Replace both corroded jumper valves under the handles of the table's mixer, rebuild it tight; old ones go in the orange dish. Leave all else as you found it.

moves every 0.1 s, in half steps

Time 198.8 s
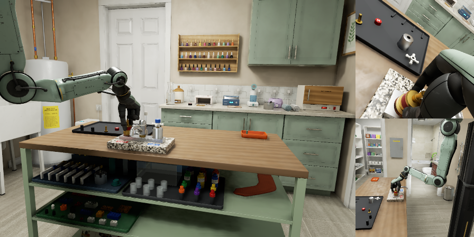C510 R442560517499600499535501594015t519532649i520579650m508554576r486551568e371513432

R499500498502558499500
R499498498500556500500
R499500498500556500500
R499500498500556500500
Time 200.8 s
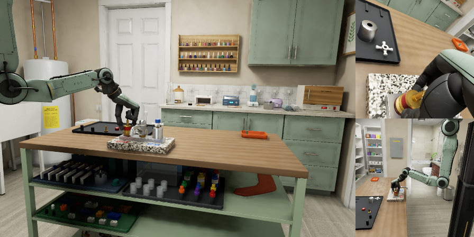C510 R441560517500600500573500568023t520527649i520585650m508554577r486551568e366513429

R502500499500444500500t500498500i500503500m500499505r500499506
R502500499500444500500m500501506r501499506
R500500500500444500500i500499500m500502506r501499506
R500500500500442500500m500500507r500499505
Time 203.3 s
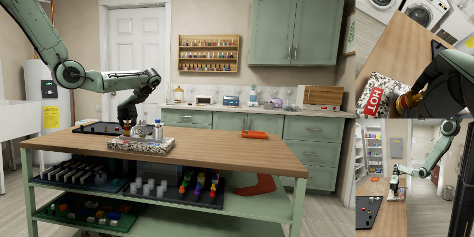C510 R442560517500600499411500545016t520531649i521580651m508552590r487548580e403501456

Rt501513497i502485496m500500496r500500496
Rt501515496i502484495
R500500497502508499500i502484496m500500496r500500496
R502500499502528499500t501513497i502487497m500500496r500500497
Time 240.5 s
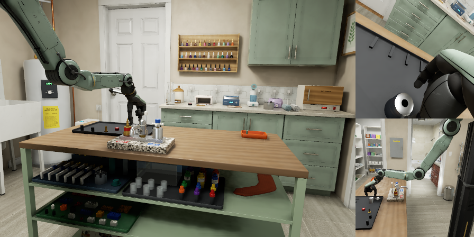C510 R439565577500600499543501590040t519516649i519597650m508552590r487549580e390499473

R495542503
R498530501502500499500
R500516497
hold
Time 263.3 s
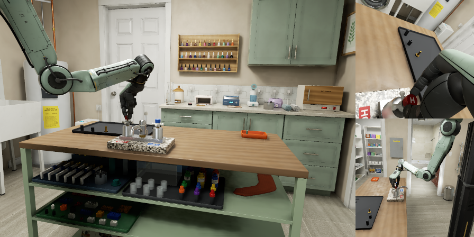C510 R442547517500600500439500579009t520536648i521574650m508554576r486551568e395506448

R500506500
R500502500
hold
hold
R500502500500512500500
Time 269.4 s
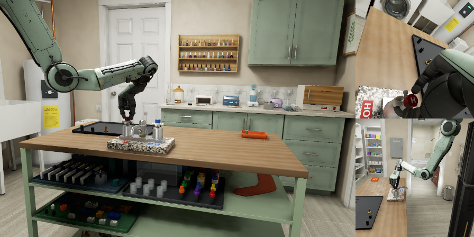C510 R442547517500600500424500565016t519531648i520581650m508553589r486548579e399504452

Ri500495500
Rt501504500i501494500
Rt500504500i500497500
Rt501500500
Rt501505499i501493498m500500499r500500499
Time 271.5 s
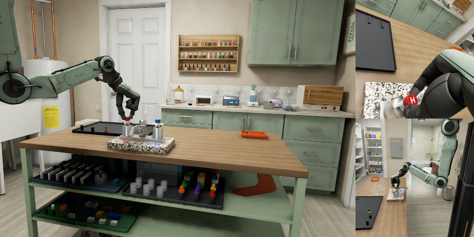C510 R442547517500600500576500565009t519536648i521575650m509554576r486551567e368513431

R497500500499562498500
R498500501500562500500
R498500501498564501500
R498500501498568501500
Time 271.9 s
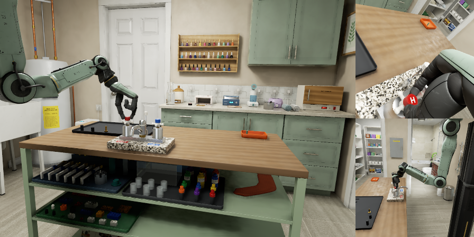C510 R442547517500600501598500522009t519537648i521575650m509554576r486551567e369513434

R498502501498574501500
R498500501498578501500
R498500501497582500500
R498500501496582501500
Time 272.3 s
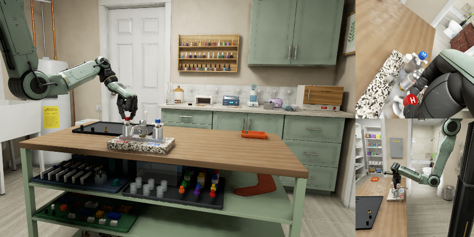C510 R442547517501600501593500463009t519536648i521575650m509554576r486551567e374511446

R498500501497558502500
R500500503498524501500
hold
hold
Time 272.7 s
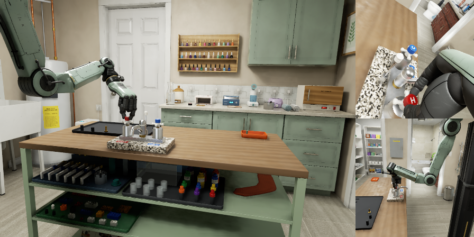C510 R442547517501600500585500447009t519537648i521575650m509554576r486551567e377509453

R500500500498498501500t502508498i501492498
R500500500498492501500t500502500i500498500
R498500501500476500500t499500500i500501500
R500500500500460500500t500499500
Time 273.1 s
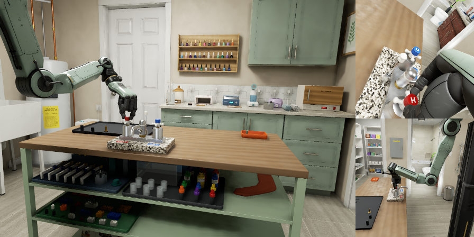C510 R442547517500600500591500458011t519536649i521577651m509554576r486551567e377509451

R499500498500440500500i500500499
R500500500500426500500t500499500i500500499
R500500500502422499500t500496500i500503500
R500500500503424500500i499505500m500498504r500498504
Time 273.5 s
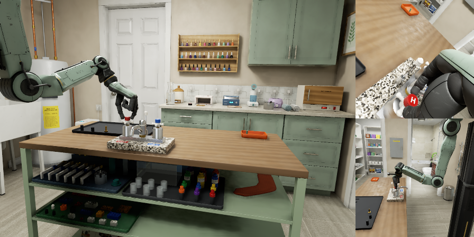C510 R442548517500600499599500511014t519533649i521579650m509554576r486551567e372512439

R499500498503430500500m500500507r500497507
R500498500502434499500i499502500m499500507r500498509
R500500500502436499500m500500503r500499507
R502500499502440499500i500499500m500498505r500500505
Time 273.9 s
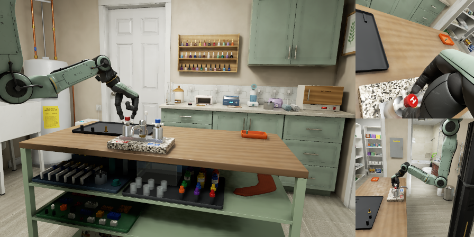C510 R442548517500600499582500558017t519531649i520582650m508553583r486548577e368513431

R502500499503440500500m500498505
R500500500501440502500
R500500500500440500500m500501502r500500501
R500500500502440499500m500501502
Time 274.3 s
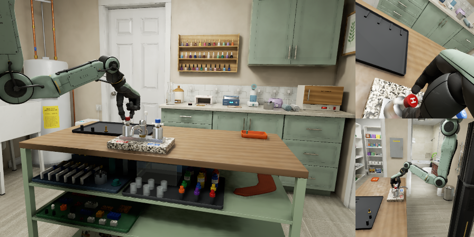C510 R442547517500600500548500588017t519531649i520582650m508551588r486548579e370513432

R502500499500438500500
R502500499500434500500
R502500499500430500500
R502500499498424501500
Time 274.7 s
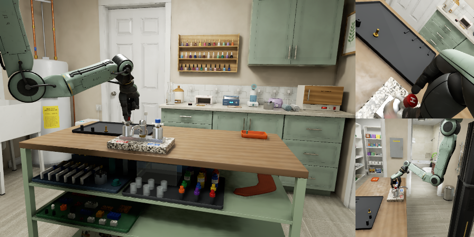C510 R442548517501600500498500600017t519531649i520582650m508552589r486548580e378512437

R500500500498420501500
R501500502498418501500
R500500500498418501500
R500500500498418501500
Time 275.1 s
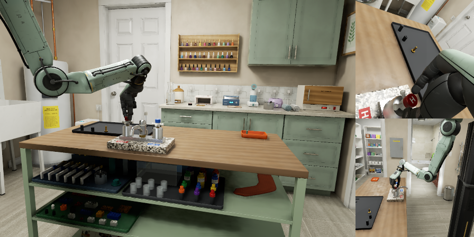C510 R442548517501600501440500580017t519531649i520582650m508552589r486548580e392507446

R500500500498434501500
R500498500498466501500
hold
hold
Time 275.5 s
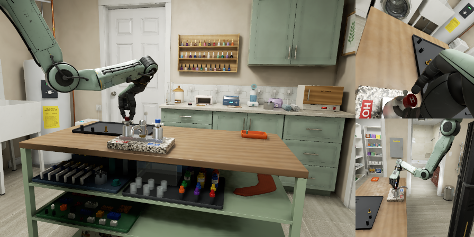C510 R442547517500600500424500565017t519531649i520582650m508552589r486548580e399504452

hold
Rt500503500i500496500
Rt501505500i501494500
Rt501505500i501494500
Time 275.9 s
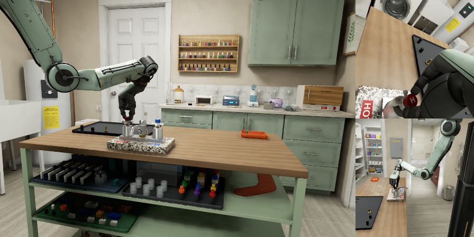C510 R442547517500600500424500565011t519534649i521578650m508552589r486548580e399504452

Rt500505500i501494500
Rt500504500i500499500
Rt500503499i500495498
Rt501508498i501490497m500500497r500500497
Rt501512496i502486496m500500496r500500496
R500500500500508500500
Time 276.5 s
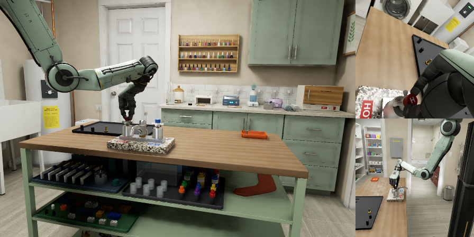C510 R442547517500600500424500565008t520537649i521576650m508552587r486549577e399504452

R500500500500526500500i502486496m500500496r500500497
R499500498500548500500t501512497m500500496r500500497
R499500498500568500500m500500496r500500497
R500500500500578500500m500500496r500501497
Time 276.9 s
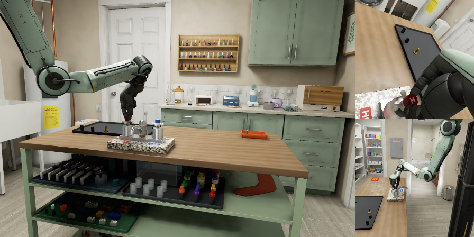C510 R441548517500600500450500587008t518537648i521575650m508552582r486549573e392508446

R500500500500582500500t503512497m500500496r500501497
R499500498502582499500
R499500498502578499500m500501497r500501497
R499500498499574498500
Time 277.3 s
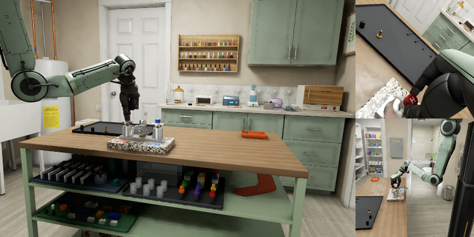C510 R442547517499600500508500600008t518537648i521575650m509552578r486550570e378512437

R499500498499570498500
R499500498502566499500m500501499r500502498
R499500498502562499500
R499500498499562498500
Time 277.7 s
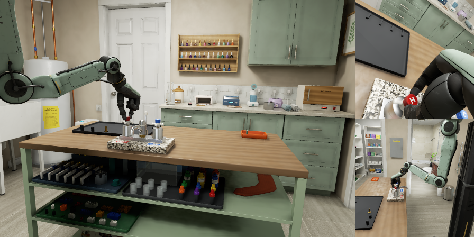C510 R442547517499600501556500583009t519537648i521575650m509554576r486552567e369513431

R498500501499562498500
R498500501499562498500
R499500498500560500500
R500502500498562501500
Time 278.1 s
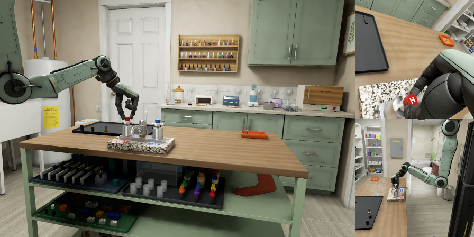C510 R442547517500600501587500549009t519537648i521575650m509554576r486552567e368513431

R498502501498564501500
R498500501497568500500
R499502498498574501500
R498502501498578501500
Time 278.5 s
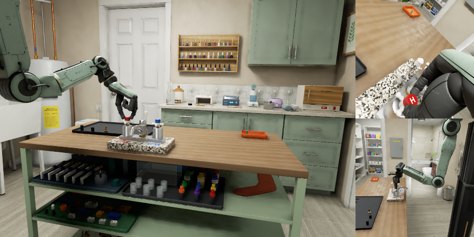C510 R442547517500600500600500506009t519537648i521575650m509554576r486552567e372512439

R498502501498580501500
R498502501498580501500
R500500500498554501500
R500500500498522501500
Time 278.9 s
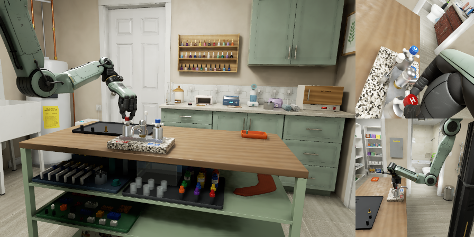C510 R442547517501600500586500448009t519536648i521575650m509554576r486552567e377509453

hold
hold
R498502501498496501500t502508498i501492498
R498502501498490501500t500501500i500499500
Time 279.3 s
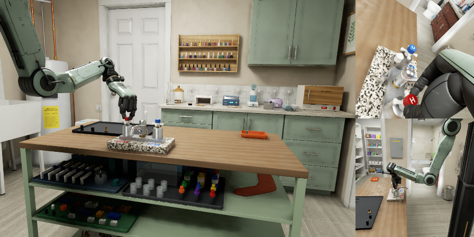C510 R442547517500600500585500447009t519536648i521575650m509554576r486552567e378509453

R500502500500476500500t500499500i500501500
R500500500502460499500
R499500498500440500500t499499500
R499500498500424500500i500500499
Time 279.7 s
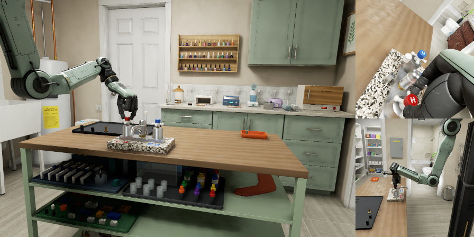C510 R442548517500600499597500474012t519535649i521577650m509554576r486552567e374511446

R500500500503422500500t500496500i500503500
R500498500503424500500i499504500
R500498500502428499500
R500498500503434498500m500499506r500498505
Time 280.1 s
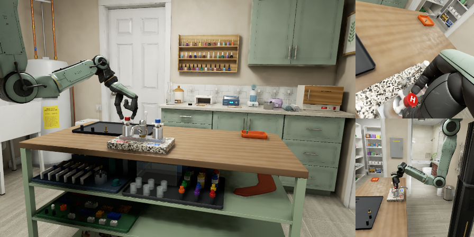C510 R441548517499600499595501531017t519531649i520581650m509554576r486552567e370513434

R501500502502438499500m500500507r500499506
R500500500502438499500m499500507r500499506
R502498499503438500500m499501505r500499506
R502498499503440500500m500500503r500499505
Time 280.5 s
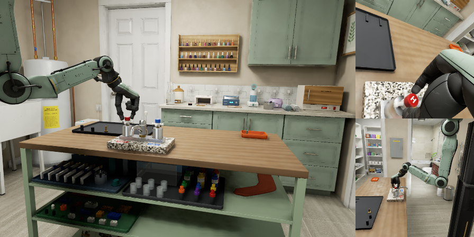C510 R441548517500600499571500571017t519531649i520582650m508554584r486550574e368513431

R500498500502440499500m500500503r500498505
R500500500500440500500
R503500500500438500500m500500502
R503500500500434500500m500500502
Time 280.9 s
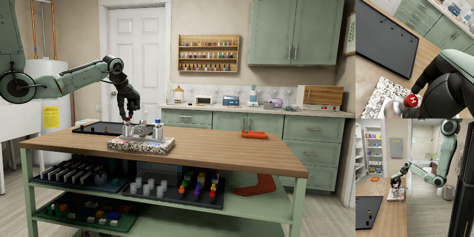C510 R441548517500600500531500595017t519531649i520582650m508553587r486548579e373512434

R502500499500430500500
R502500499498424501500m500500502
R500500500498420501500m500499502
R500500500498420501500
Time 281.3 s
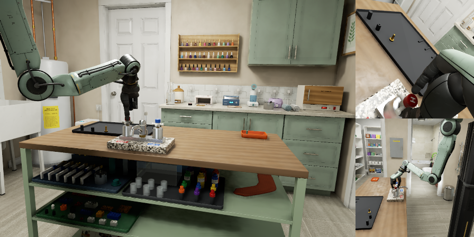C510 R442548517501600500475500597017t519531649i520582650m508553589r486548579e385510441

R500500500498418501500
R500500500498418501500
R500500500498434501500
R500500500498466501500
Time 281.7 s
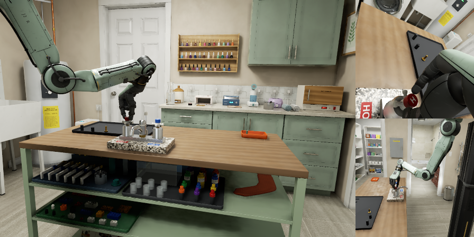C510 R442548517500600501426500568017t519531649i520582650m508552590r486548579e398505451

hold
hold
hold
Rt501503500i501496500
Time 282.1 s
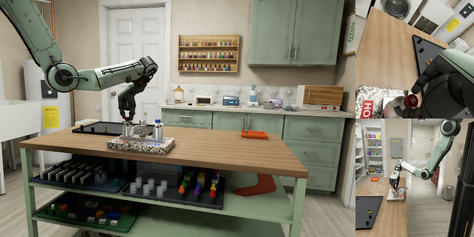C510 R441548517500600500424500565017t519531649i520582650m508552590r486548579e399504452

R501500502t501505500i501494500
Ri501494500
Rt500504500i500494500
Rt500501500i500499500
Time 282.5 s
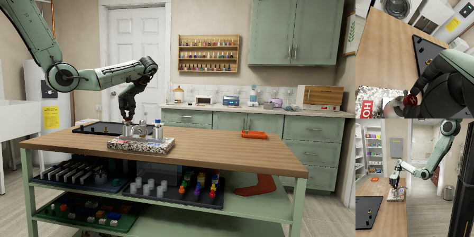C510 R442548517500600500424500565010t520535649i521577651m508552590r486548579e399504452

Rt500503499i500495498m500500499
Rt501508498i502490497m500500496r500501497
Rt501512497i502486496r500500496
R499500498500508500500i502487496m500500496
R499500498500528500500t501512497m500500496r500500497
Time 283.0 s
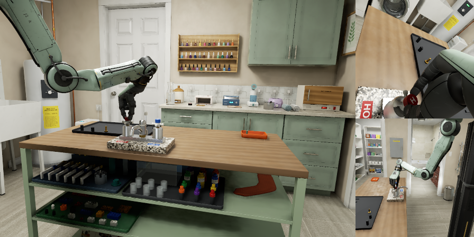C510 R441548517500600500425500567008t519536648i521575650m508552586r486548576e399504451

R502500499500548500500m500500496r500500497
R500498497500566500500m500500496r500501497
R499500498500578500500m500500496r500501497
R500500500502584499500
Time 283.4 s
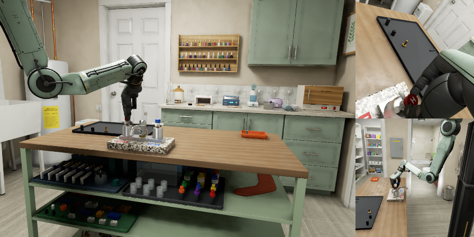C510 R442548517500600499463501593008t519537648i521575650m508553581r486549572e389509443

R500498500502582499500m500500496r500501497
R499498498502578499500
R500500500500574500500m500501497r500501497
R500500500500570500500
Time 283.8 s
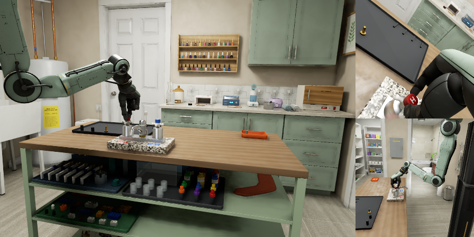C510 R442548517499600500522501598008t519537648i521575650m508553577r486551569e375512435

R499500498500566497500
R499500498500564497500
R500500500500562500500
R500500500500560500500
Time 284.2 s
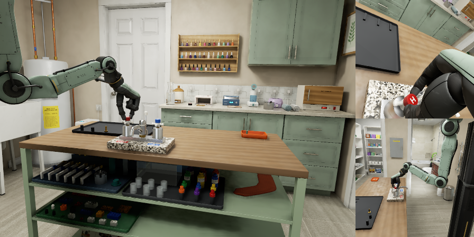C510 R442548517499600500570500572009t519537648i521575650m508554576r486551568e369513431

R497500500499560498500
R497500500499562498500
R500500500500562500500
R500500500500564500500
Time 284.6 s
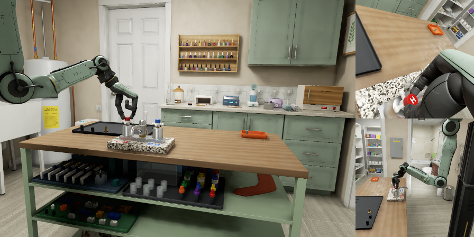C510 R442548517500600501592500538008t519537648i521575650m508554576r486551568e369513432

R500500500498568501500
R500500500498572501500
R498500501498578501500
R498500501498582501500
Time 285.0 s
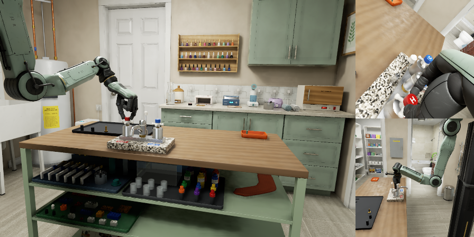C510 R442548517500600501597500476008t519537648i521575650m508554576r486551568e373511443

R500500500498580501500
R500500500498554501500
R500500500498522501500
hold
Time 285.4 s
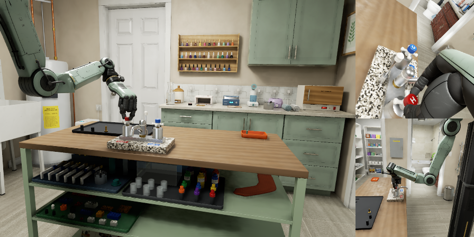C510 R442548517500600500584500446009t519537648i521575650m508554576r486551568e378509453

Rt503511497r500501500
Rt502510497i501489497
R500500500500496500500t501504499i501496499
R500500500500494500500t499500500i500501500r500499500
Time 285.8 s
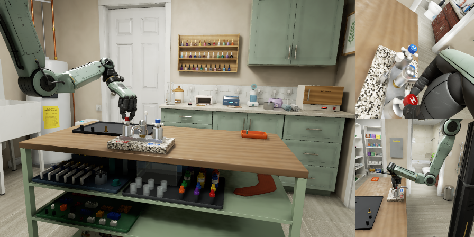C510 R442548517500600500585500448009t520536648i521576650m508554576r486552568e377509453

R500500500500480500500t499500500
R500500500500462500500t499499500i500501500
R500500500500444500500
R500500500502428499500t500498500i500502500
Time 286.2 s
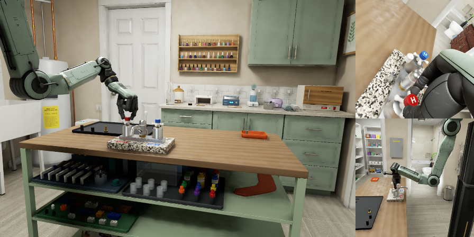C510 R442548517500600499598500479012t519535649i521578650m508554576r486551568e375511447

R499500498502422499500t499497500i499503500
R499498498502424499500t500497500
R500498500502428499500m500499506r500499505
R500500500502434499500m500498509r500497507
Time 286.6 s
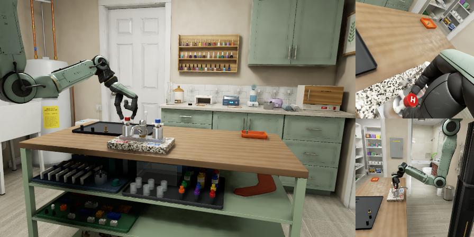C510 R441548517500600499594500534016t519532649i520581650m508553579r486550570e370513434

R500500500503436500500m500499510r500497508
R500498500503438500500r500499507
R502498499502440499500m499501504
R502500499502440499500m499500503r500501503
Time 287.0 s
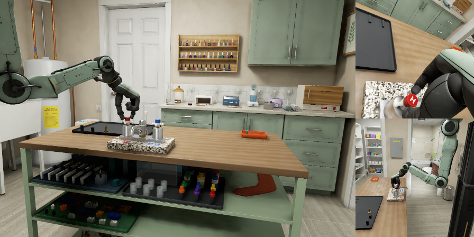C510 R441548517500600500568500573016t519532648i520581650m508552588r486548579e368513430

R500500500501440502500m500500502
R501500502501440502500
R503500500500438500500m500501501
R502500499500436500500
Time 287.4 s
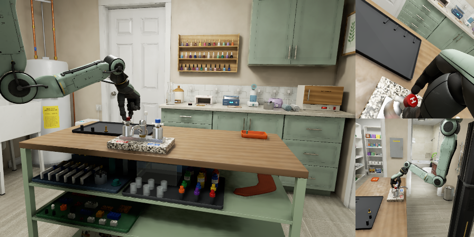C510 R442548517500600500528500596016t519532648i520581650m508552589r486548579e372512433

R500500500500432500500
R500500500500426500500
R502500499498420501500
R502500499498418501500
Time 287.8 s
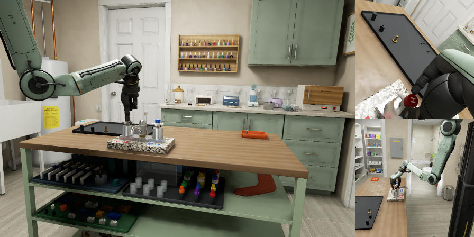C510 R442548517501600500471500596016t519532649i520581650m508553590r486548579e384510441

R500500500498418501500
R500500500498418501500
R500498500498428501500
R498500501498460501500
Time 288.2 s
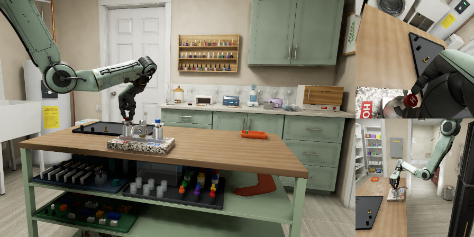C510 R442548517500600501425500566016t519532649i520581650m508553590r486548579e398505450

R498500501498488501500
hold
hold
Rt500502500i500497500
